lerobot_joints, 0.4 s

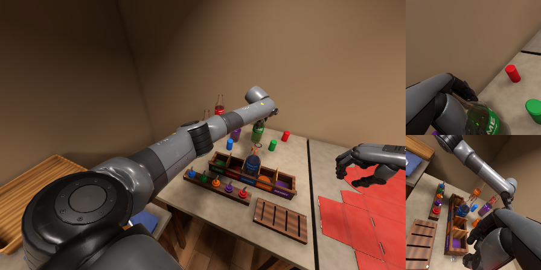R joints 84 75 -74 110 121 -52 -30, 556 -108 243, 1 6 -100, 26 96 6, 16, tips 17 31 124, 25 64 125, 6 63 125, -13 40 67. L joints 67 27 -45 39 45 -52 25, 829 225 123, 6 0 -100, -100 -1 -6, 47, tips 16 -15 124, 26 -77 125, 6 -79 125, -13 -40 61. Torso joints 687. Base. Head 38 40. Camera 118 52 602, 60 47 -64, 61 -79 0
{"right_j1.pos": 83.9, "right_j2.pos": 75.4, "right_j3.pos": -73.5, "right_j4.pos": 110.1, "right_j5.pos": 120.6, "right_j6.pos": -51.6, "right_j7.pos": -29.6, "right_grip.pos": 17, "right_thumb_x.pos": 17.0, "right_thumb_y.pos": 30.6, "right_thumb_z.pos": 123.9, "right_index_x.pos": 25.0, "right_index_y.pos": 63.5, "right_index_z.pos": 125.0, "right_middle_x.pos": 5.6, "right_middle_y.pos": 62.9, "right_middle_z.pos": 124.6, "right_ring_x.pos": -13.1, "right_ring_y.pos": 40.0, "right_ring_z.pos": 66.6, "left_j1.pos": 67.0, "left_j2.pos": 26.6, "left_j3.pos": -44.7, "left_j4.pos": 39.4, "left_j5.pos": 44.5, "left_j6.pos": -51.9, "left_j7.pos": 25.2, "left_grip.pos": 49, "left_thumb_x.pos": 16.2, "left_thumb_y.pos": -14.9, "left_thumb_z.pos": 123.6, "left_index_x.pos": 26.3, "left_index_y.pos": -77.3, "left_index_z.pos": 124.6, "left_middle_x.pos": 5.6, "left_middle_y.pos": -78.9, "left_middle_z.pos": 124.5, "left_ring_x.pos": -13.3, "left_ring_y.pos": -40.4, "left_ring_z.pos": 60.5, "t1.pos": 687.1, "forward.pos": 0.0, "left.pos": 0.0, "turn_left.pos": 0.0, "pan.pos": 37.8, "tilt.pos": 40.0}

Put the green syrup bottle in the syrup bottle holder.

{"right_j1.pos": 83.9, "right_j2.pos": 75.7, "right_j3.pos": -73.5, "right_j4.pos": 110.5, "right_j5.pos": 120.7, "right_j6.pos": -51.6, "right_j7.pos": -29.5, "right_grip.pos": 17, "right_thumb_x.pos": 17.1, "right_thumb_y.pos": 30.6, "right_thumb_z.pos": 123.9, "right_index_x.pos": 25.3, "right_index_y.pos": 62.7, "right_index_z.pos": 125.0, "right_middle_x.pos": 5.6, "right_middle_y.pos": 62.8, "right_middle_z.pos": 124.6, "right_ring_x.pos": -13.1, "right_ring_y.pos": 40.0, "right_ring_z.pos": 66.7, "left_j1.pos": 67.0, "left_j2.pos": 29.6, "left_j3.pos": -46.9, "left_j4.pos": 44.2, "left_j5.pos": 46.2, "left_j6.pos": -53.8, "left_j7.pos": 27.4, "left_grip.pos": 34, "left_thumb_x.pos": 18.7, "left_thumb_y.pos": -44.1, "left_thumb_z.pos": 117.4, "left_index_x.pos": 25.4, "left_index_y.pos": -62.3, "left_index_z.pos": 121.8, "left_middle_x.pos": 5.6, "left_middle_y.pos": -62.6, "left_middle_z.pos": 120.5, "left_ring_x.pos": -13.2, "left_ring_y.pos": -41.4, "left_ring_z.pos": 57.5, "t1.pos": 686.6, "forward.pos": 0.0, "left.pos": 0.0, "turn_left.pos": 0.0, "pan.pos": 37.8, "tilt.pos": 40.0}
